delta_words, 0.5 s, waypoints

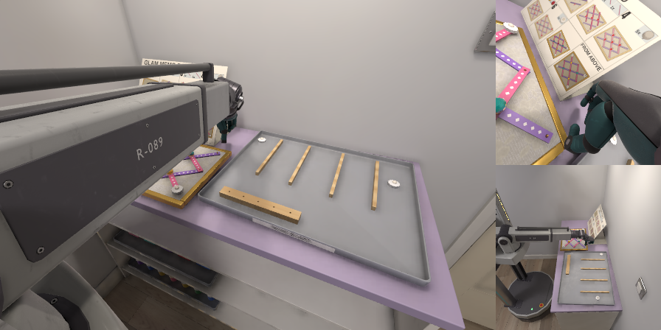R -95 399 724, -1 100 0, -17 -1 99, 20, tips 16 21 105, 17 75 105, 7 37 86, -9 31 78, -18 32 70. Base. Camera 458, -1 58 81, 100 1 0

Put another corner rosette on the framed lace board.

R right 146 down 14 away 66 cw 21 close 1t500500500i500500500m500500500r500500500l500500501 B500500500
